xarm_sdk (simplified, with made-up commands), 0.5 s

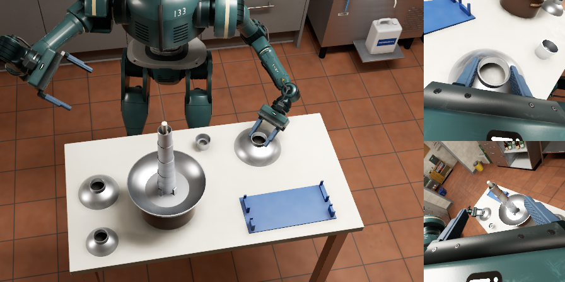R 516 -199 1291, 23 88 -42, 84 -40 -38, 110. L 286 360 794, 68 -54 -49, -62 -79 0, 58. Base. Camera 1576 140 2470, -60 2 -80, -2 100 4
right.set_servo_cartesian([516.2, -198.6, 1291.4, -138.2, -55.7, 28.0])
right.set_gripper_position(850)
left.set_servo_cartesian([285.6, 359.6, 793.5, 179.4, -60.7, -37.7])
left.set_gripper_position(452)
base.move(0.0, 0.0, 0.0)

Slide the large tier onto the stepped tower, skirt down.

right.set_servo_cartesian([516.3, -198.4, 1291.5, -138.2, -55.7, 28.0])
left.set_servo_cartesian([293.8, 350.8, 863.9, 179.0, -60.6, -37.7])
left.set_gripper_position(375)
base.move(-0.3, 0.1, 0.0)
